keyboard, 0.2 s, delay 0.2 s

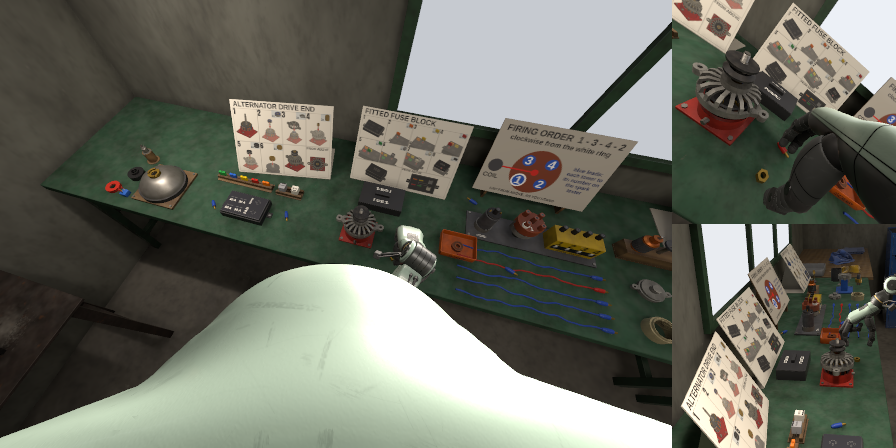R 218 835 374, 0 100 2, 27 -2 96, 70, tips 19 11 148, 31 101 150, 8 100 150, -13 49 79. Camera 918, 0 87 50, 100 0 0

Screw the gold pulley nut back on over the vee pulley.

> d1 f10
